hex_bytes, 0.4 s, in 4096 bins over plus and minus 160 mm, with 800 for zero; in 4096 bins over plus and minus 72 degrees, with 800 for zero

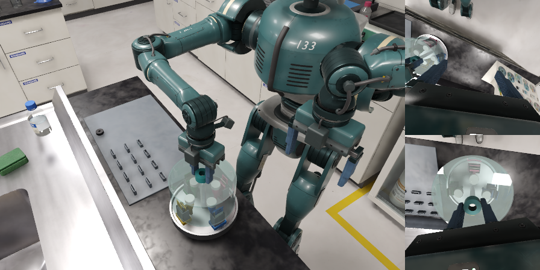R -19 629 538, 0 100 0, 78 0 -63, 37. L 215 473 428, 0 100 0, 68 0 -73, 110. Base. Camera 797, -2 67 74, 100 3 0

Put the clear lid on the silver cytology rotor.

80080B82B7F2803800FEE800800800800800800000800800800
